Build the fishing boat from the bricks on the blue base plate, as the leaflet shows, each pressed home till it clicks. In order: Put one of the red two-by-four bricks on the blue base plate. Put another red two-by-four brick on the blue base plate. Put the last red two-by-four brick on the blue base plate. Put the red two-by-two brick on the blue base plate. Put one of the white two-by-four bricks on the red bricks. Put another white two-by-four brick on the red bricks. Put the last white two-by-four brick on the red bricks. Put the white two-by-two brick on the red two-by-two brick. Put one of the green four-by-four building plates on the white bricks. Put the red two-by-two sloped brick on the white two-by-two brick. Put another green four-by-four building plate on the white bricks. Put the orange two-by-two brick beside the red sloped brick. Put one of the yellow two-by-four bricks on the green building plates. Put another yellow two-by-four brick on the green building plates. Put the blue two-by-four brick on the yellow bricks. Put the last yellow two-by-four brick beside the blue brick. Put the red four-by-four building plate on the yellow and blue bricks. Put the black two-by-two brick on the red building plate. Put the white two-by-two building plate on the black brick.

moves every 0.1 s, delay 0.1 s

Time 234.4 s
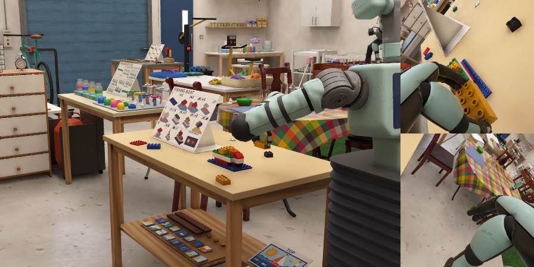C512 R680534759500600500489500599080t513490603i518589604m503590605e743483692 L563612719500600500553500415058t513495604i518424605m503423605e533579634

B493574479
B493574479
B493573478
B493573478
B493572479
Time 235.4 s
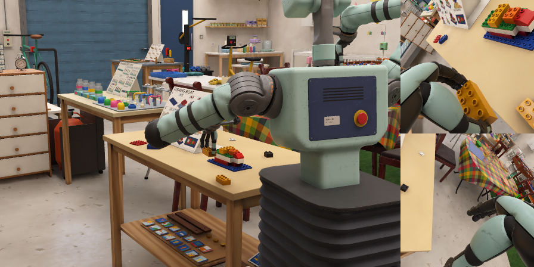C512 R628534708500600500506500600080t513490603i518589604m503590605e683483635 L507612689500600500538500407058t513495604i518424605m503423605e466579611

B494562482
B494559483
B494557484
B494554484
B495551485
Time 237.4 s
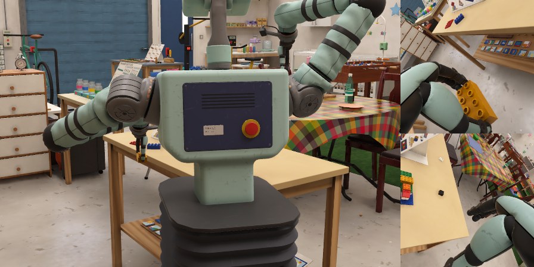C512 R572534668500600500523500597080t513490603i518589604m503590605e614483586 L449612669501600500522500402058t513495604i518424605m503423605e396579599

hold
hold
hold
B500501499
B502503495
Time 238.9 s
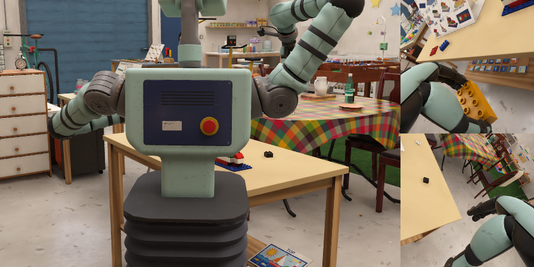C512 R574534662500600500548500588080t513490603i518589604m503590605e592483573 L456612696500600500495500400058t513495604i518424605m503423605e386579644

B533544424
B535546421
B536547419
B536547419
B536547420
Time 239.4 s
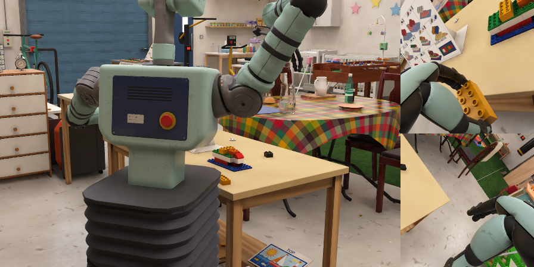C512 R574534656500600500572500570080t513490603i518589604m503590605e566483565 L471612723500600500466500406058t513495604i518424605m503423605e389579693

B535546421
B534545422
B533543425
B531541429
B529539433
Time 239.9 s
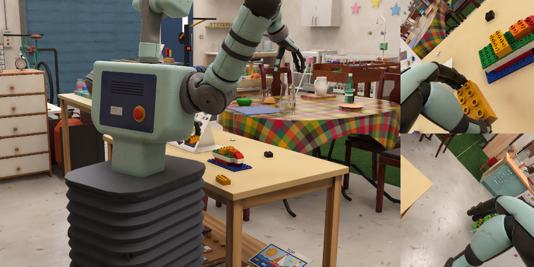C512 R572534650500600500589500545080t513490603i518589604m503590605e537483566 L494612745500600500439500420058t513495604i518424605m503423605e407579740

B526536438
B524533445
B521529451
B518525458
B514521466
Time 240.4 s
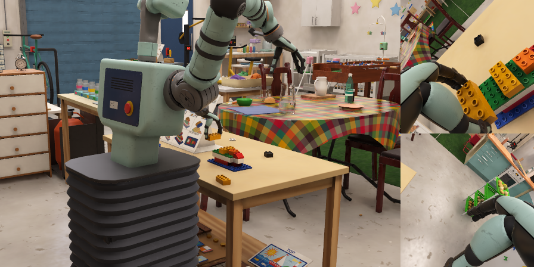C512 R570534646500600500597500524080t513490603i518589604m503590605e516483571 L516612756500600499423500436058t513495604i518424605m503423605e430579771

B511516473
B508511481
B504506490
hold
hold
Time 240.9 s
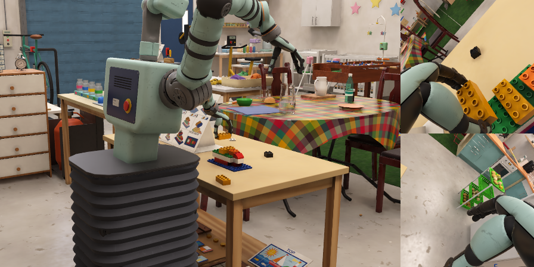C512 R569534645500600500599500515080t513490603i518589604m503590605e509483575 L525612759500600499417500444058t513495604i518424605m503423605e440579782

hold
hold
hold
hold
hold
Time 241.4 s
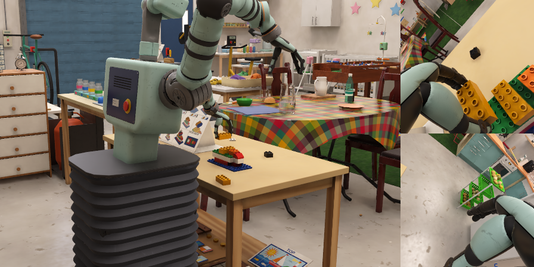C512 R569534644500600500599500515080t513490603i518589604m503590605e509483575 L525612759500600500417500444058t513495604i518424605m503423605e441579782

hold
L498506498
L497512497
L497508498501501500500
L498502499
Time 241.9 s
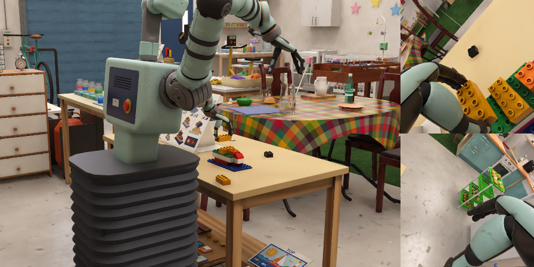C512 R569534644500600500599500515080t513490603i518589604m503590605e509483575 L524615758500600500417500444058t513495604i518424605m503423605e440580781

hold
hold
L499503499498499499500
L499509499497499498500
L499510499
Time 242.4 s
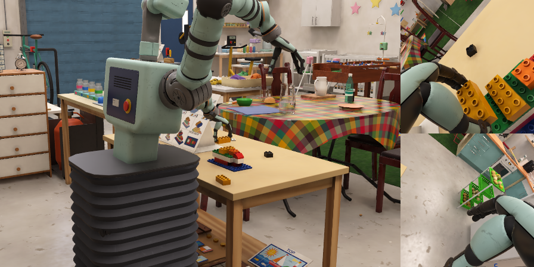C512 R569534644500600500599500515080t513490603i518589604m503590605e509483575 L524616758500600499417500444058t513495604i518424605m503423605e439581781

L499510499
L499510499
L499509499
L500506498
L500502498
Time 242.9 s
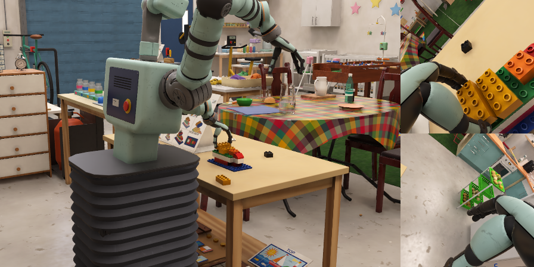C512 R569534644500600500599500515080t513490603i518589604m503590605e509483575 L524623758502600498417500444058t513495604i518424605m503423605e437584779

hold
L499499500
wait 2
L500499499500500499500
L500500499
L499501499
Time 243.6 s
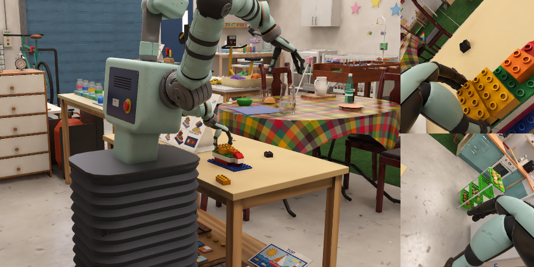C512 R569534644500600500599500515080t513490603i518589604m503590605e509483575 L524624757502600498417501444058t513495604i518424605m503423605e437585779

L499501500
L499501500
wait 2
L499503500t502469494i500521498m501511499
L499506500t503460490i499527496m501514498
L499509499i499528496m501515498
